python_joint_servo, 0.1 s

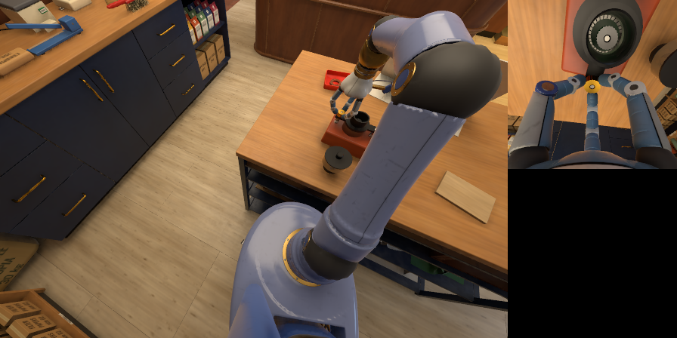R joints 15 26 7 86 -3 68 -151, 545 -88 132, 0 1 -100, -80 61 0, 22, tips 0 -19 147, 17 9 148, -16 10 147. Torso joints 463. Base. Head 8 62. Camera 4 160 628, 47 6 -88, 14 -99 0
arm.servo_j([0.268, 0.454, 0.119, 1.500, -0.051, 1.192, -2.633])
arm.gripper.move(0.022)
arm.move_thumb(0.000, -0.019, 0.147)
arm.move_index(0.017, 0.009, 0.148)
arm.move_middle(-0.016, 0.010, 0.147)
torso.move(0.463)
base.move(0.000, 0.000, 0.000)
head.move(0.138, 1.081)

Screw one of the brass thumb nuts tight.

arm.servo_j([0.236, 0.449, 0.073, 1.506, -0.028, 1.187, -2.397])
arm.gripper.move(0.006)
arm.move_thumb(0.000, -0.011, 0.143)
arm.move_index(0.006, 0.003, 0.142)
arm.move_middle(-0.007, 0.005, 0.142)
head.move(0.135, 1.080)
